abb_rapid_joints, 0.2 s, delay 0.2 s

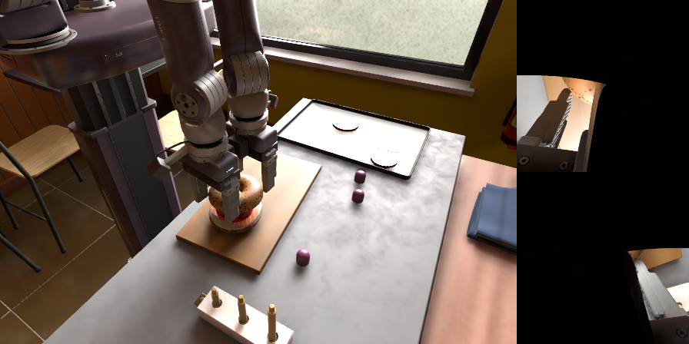R joints -9 46 28 99 -4 7 -73, 401 -138 83, -1 -1 -100, 100 -7 -1, 73. L joints -33 49 32 77 -1 23 -58, 408 -33 83, -1 2 -100, -100 4 1, 74. Torso joints 888. Base. Camera 738 -431 518, -48 61 -64, 80 60 -3
T_ROB_R: MoveAbsJ [-9.1,46.3,27.7,98.9,-4.2,7.5,-72.8], vmax, fine, tool0;
T_ROB_R: g_MoveTo 73.2;
T_ROB_L: MoveAbsJ [-32.8,49.3,31.8,77.1,-1.3,22.8,-58.4], vmax, fine, tool0;
T_ROB_L: g_MoveTo 73.5;
Set_torso [888.5];
Set_base [0.0,0.0,0.0];

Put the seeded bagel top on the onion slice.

T_ROB_R: MoveAbsJ [-7.6,48.9,27.6,97.7,-2.1,6.1,-76.9], vmax, fine, tool0;
T_ROB_R: g_MoveTo 73.0;
T_ROB_L: MoveAbsJ [-34.2,52.2,31.6,74.6,0.1,21.6,-58.8], vmax, fine, tool0;
T_ROB_L: g_MoveTo 63.5;
Set_base [0.1,0.0,0.0];
